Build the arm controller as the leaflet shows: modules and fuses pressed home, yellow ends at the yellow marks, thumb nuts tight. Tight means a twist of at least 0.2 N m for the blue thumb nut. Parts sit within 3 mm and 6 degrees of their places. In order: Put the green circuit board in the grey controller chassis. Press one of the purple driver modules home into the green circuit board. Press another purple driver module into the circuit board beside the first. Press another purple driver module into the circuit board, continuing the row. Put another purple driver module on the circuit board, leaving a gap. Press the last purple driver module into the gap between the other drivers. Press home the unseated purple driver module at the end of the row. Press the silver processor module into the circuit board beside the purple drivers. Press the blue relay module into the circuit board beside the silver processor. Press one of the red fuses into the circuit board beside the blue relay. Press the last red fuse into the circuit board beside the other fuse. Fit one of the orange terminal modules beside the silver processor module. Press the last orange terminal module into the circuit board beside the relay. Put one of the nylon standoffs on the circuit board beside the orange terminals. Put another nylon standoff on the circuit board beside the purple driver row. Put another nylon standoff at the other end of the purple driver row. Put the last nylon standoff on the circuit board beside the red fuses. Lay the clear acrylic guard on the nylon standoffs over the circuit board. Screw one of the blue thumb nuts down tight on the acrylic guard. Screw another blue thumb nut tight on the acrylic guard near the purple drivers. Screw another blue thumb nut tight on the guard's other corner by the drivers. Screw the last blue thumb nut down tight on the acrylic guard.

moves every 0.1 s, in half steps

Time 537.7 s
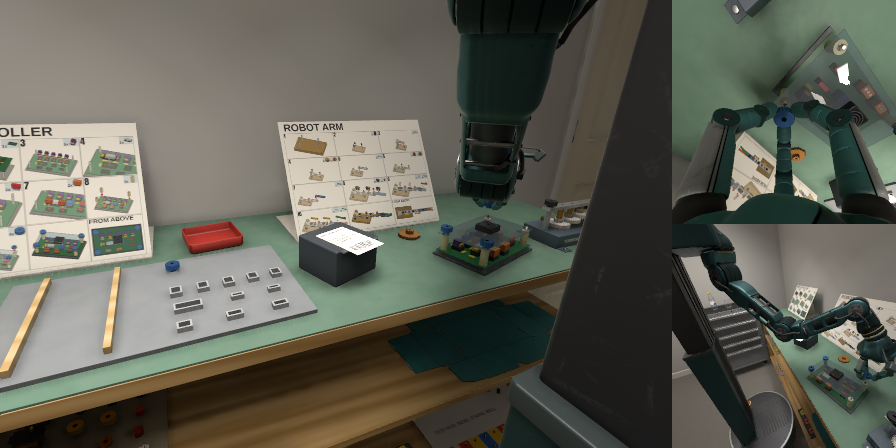C520 R595564468500600499439499421020t500482652i516509652m484509652e561529397

R501526498
R500520500
R500514500
R498508499
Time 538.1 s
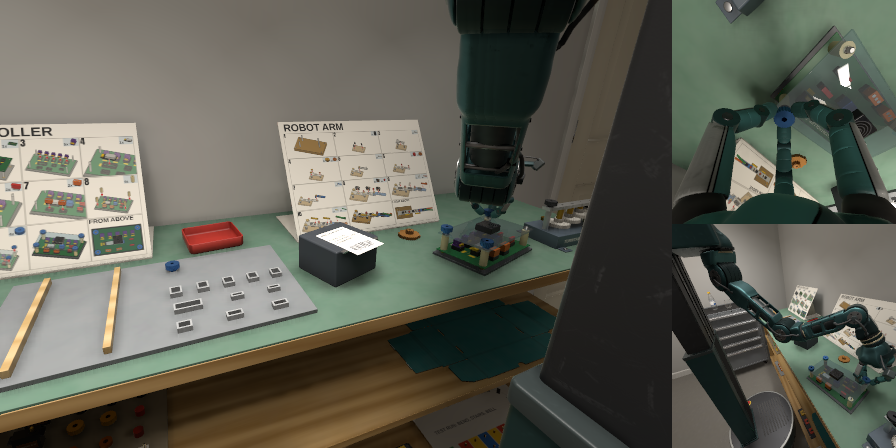C520 R595569468500600499439499421020t500482652i516509652m484509652e560530396

hold
hold
R497504500500536500500
R497504500500572500500
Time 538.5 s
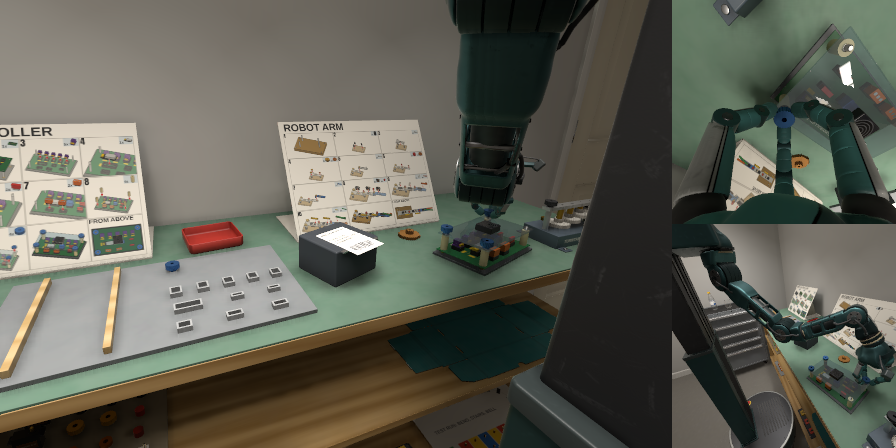C520 R595569468500600500431500428020t500482652i516509652m484509652e560530397

R497504500500586500500
R497504500500590500500
R497504500499590502500t500510495i488492494m511493494
R496504502499588502500
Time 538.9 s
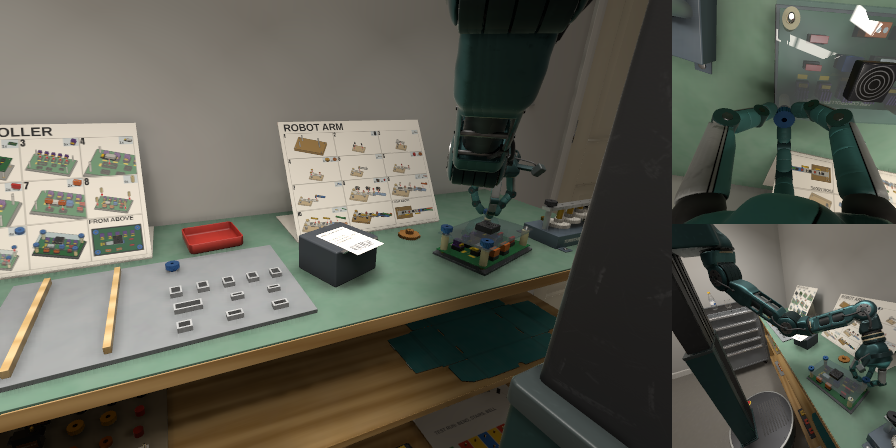C520 R595569468499600500401499484020t500482652i516509652m484509652e558523403

R496504502498586499500
R496504502498582499500
R496502502498552499500
R496502502499520502500
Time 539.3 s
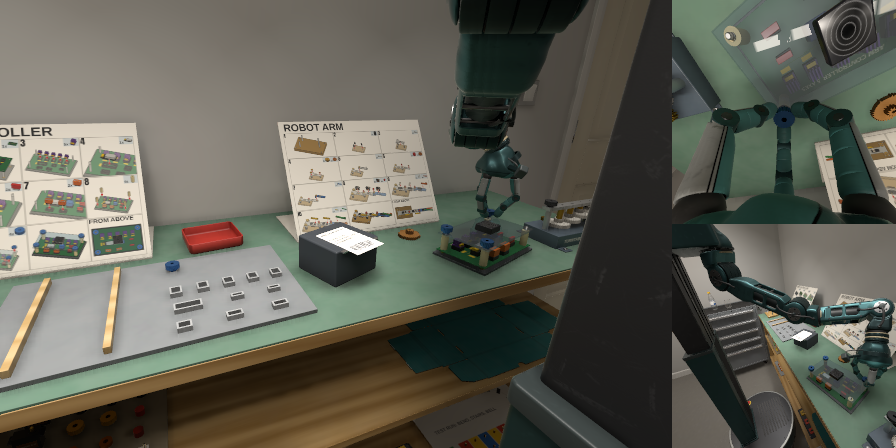C520 R595569468500600500407500537020t500482652i516509652m484509651e559509412

hold
R497502500500500500500
hold
hold
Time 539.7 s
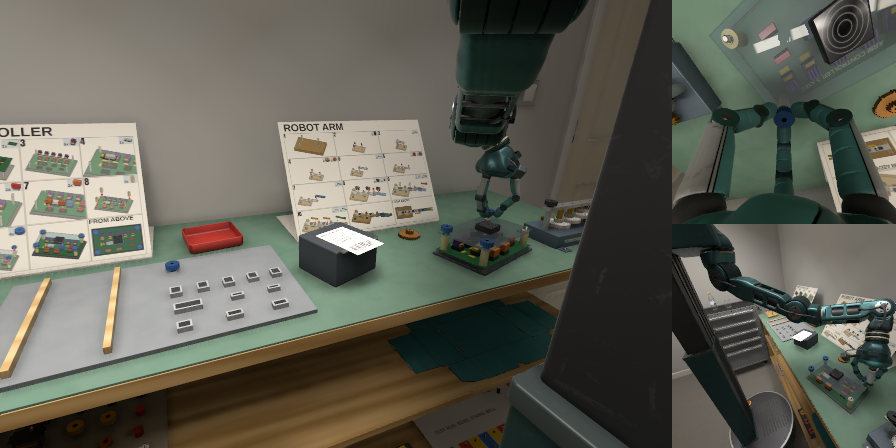C520 R595569468500600500408500539020t500482652i516509652m484509651e559509412

R498502503500498500500t500508496i491494495m509494496
R498500503500496500500t500503499i496497499m503498499
R498500503500496500500t500499500i501500500m499500500
R498500503500490500500t500499500m499501500
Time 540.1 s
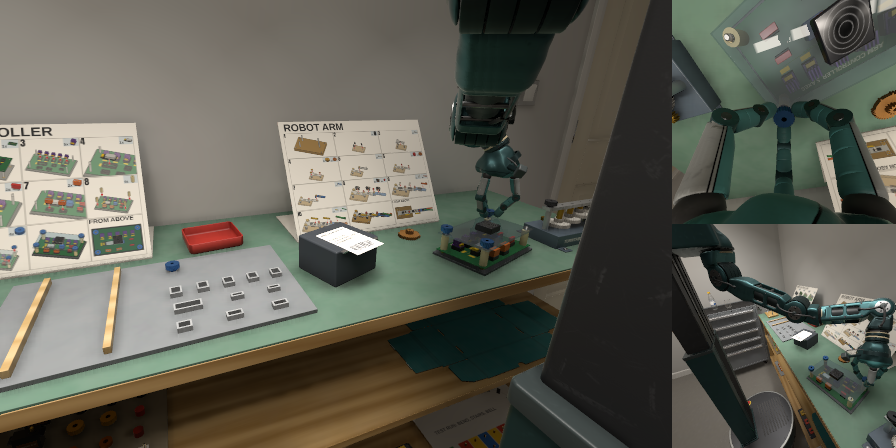C520 R595568468500600500407500537022t500481652i517510652m483510652e559509412

R498500503500462500500t500498500i501501500m498501500
R499500502500432500500
R500500500500418500500i501500499
R501500498501416498500t500501499
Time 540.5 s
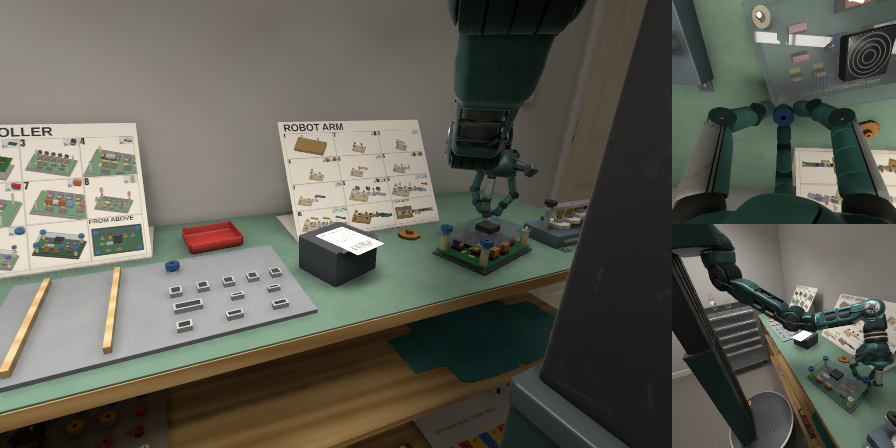C520 R595569468500600499400500495026t500478652i519511653m482511652e558520405

R501500498501416498500
R501500498500414500500
R502500501500414500500
R502500501502422501500
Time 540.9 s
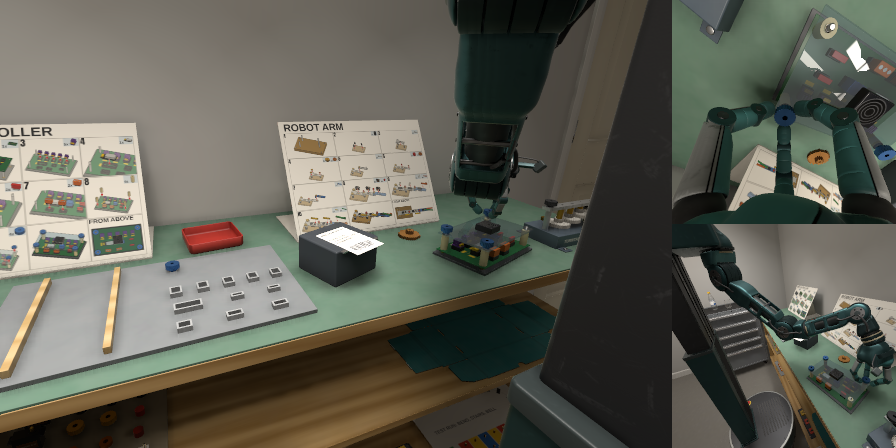C520 R595568468500600500423500436027t500479652i519511652m482511652e559529398

R501500498502452501500i499499500
R500500500i498499500
R500502500500498500500
hold
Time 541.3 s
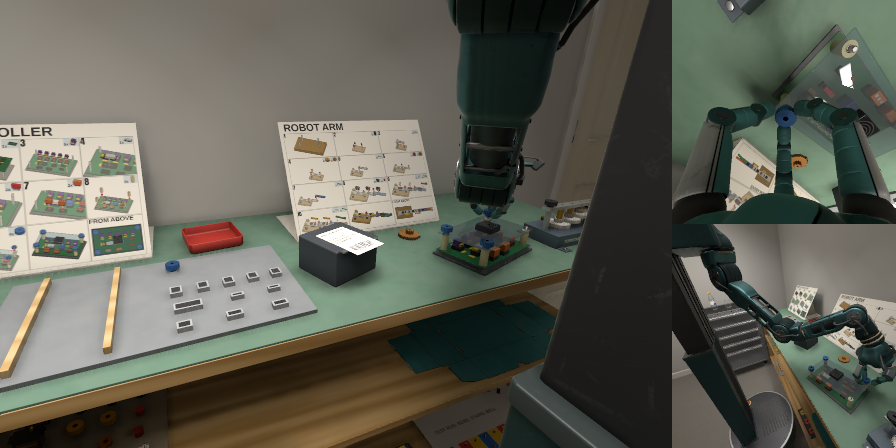C520 R595568468500600500438500421027t500479651i519511652m482511652e560530396

Rt500501501i499500500m501499501
R500500500500502500500t500503501i501500500m503498501
R500502500500504500500t500503501
R500502500500504500500t500505500m505497500
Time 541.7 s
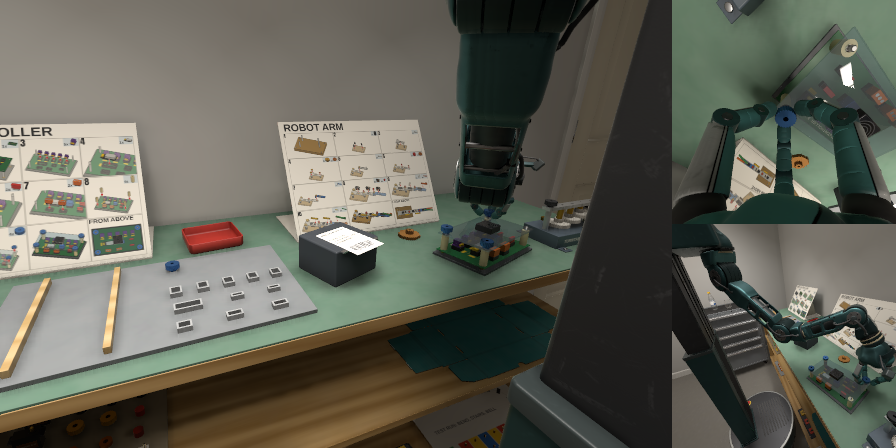C520 R595569468500600500437500422024t500481653i520512652m483510653e560530396

R500500500500504500500t500501500m502499499
R498500499500506500500t500503498i495497498m506497497
R498500499500510500500t500506497i491495497m509495495
R501500498499538502500i491495496
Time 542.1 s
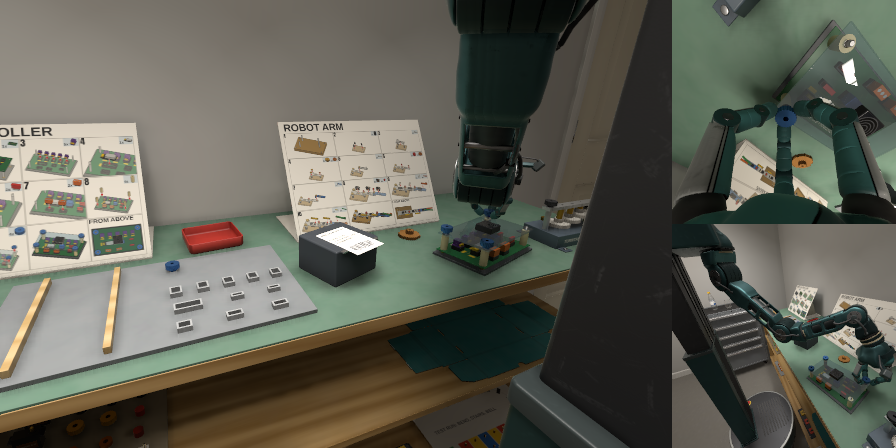C520 R595569468500600500431500428022t500482652i519511652m485509652e560530396

R500500500499568502500t500508497i491495496m510494495
R498500499498580499500
R498498499498582499500t500508496
R498498499500584500500t500509495i490494495m511493494
